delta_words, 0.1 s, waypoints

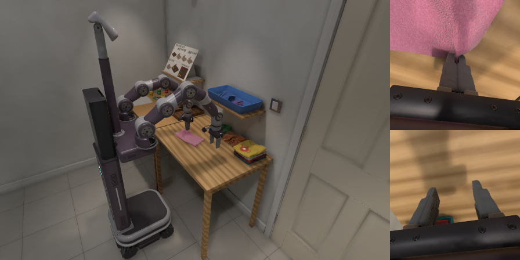R 154 833 1245, 0 100 1, -55 0 84, 56. L -45 907 1586, 0 100 0, -70 0 72, 4. Base. Camera 951, 1 50 86, 100 -2 0

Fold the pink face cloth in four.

R right 0 L left 9 up 23 near 24 ccw 3 close 4 B500501500
